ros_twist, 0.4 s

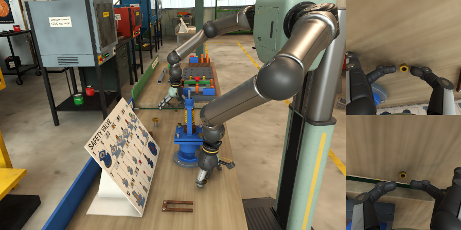R 469 -472 809, 1 -14 -99, 99 12 0, 27, tips 0 -23 129, 23 102 129, 0 21 131, -23 101 131. L 423 243 782, 11 -9 -99, 58 81 -1, 27, tips 0 23 129, 23 -100 132, 0 -22 130, -23 -103 129. Base. Camera 586 1058 1434, -6 -91 -40, -100 8 -4

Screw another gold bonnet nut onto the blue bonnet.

right_twist: {linear: {x: 0.000, y: 0.000, z: 0.000}, angular: {x: 0.00, y: 0.00, z: 0.00}}
right_gripper: {position: 0.027}
right_thumb: {thumb_x: 0.000, thumb_y: 0.000, thumb_z: 0.000}
right_index: {index_x: 0.000, index_y: 0.000, index_z: 0.000}
right_middle: {middle_x: 0.000, middle_y: 0.000, middle_z: 0.000}
right_ring: {ring_x: 0.000, ring_y: 0.000, ring_z: 0.000}
left_twist: {linear: {x: 0.000, y: 0.000, z: 0.002}, angular: {x: 0.00, y: 0.00, z: 0.00}}
left_gripper: {position: 0.018}
left_thumb: {thumb_x: 0.000, thumb_y: -0.012, thumb_z: 0.000}
left_index: {index_x: 0.000, index_y: -0.003, index_z: -0.002}
left_middle: {middle_x: 0.000, middle_y: 0.015, middle_z: 0.000}
left_ring: {ring_x: 0.000, ring_y: 0.000, ring_z: 0.000}
cmd_vel: {linear: {x: 0.000, y: 0.000}, angular: {z: 0.000}}
